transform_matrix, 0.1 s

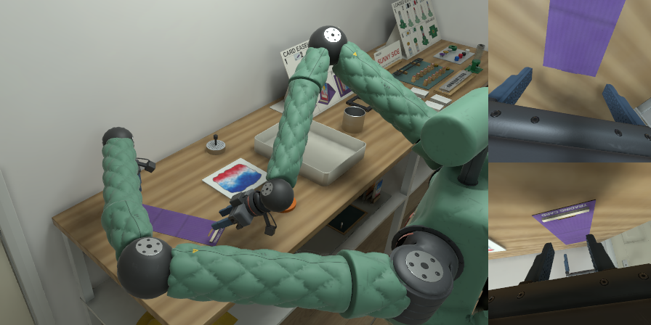R 622 195 63, 74 22 -63, -28 96 0, 51. L 911 280 53, 0 0 -100, -28 96 0, 110. Base. Camera 5 981 966, 46 -67 -58, -82 -57 1
right matrix: -0.605 -0.284 0.744 0.622 -0.176 0.959 0.223 0.195 -0.777 0.003 -0.630 0.063; gripper: 0.051
left matrix: -0.960 -0.280 0.002 0.911 -0.280 0.960 -0.001 0.280 -0.002 -0.001 -1.000 0.053; gripper: 0.110
base: 0.000 0.000 0.000

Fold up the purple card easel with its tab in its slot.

right matrix: -0.605 -0.284 0.744 0.627 -0.176 0.959 0.223 0.196 -0.776 0.004 -0.630 0.054
left matrix: -0.960 -0.280 0.002 0.912 -0.280 0.960 -0.001 0.280 -0.001 -0.002 -1.000 0.045
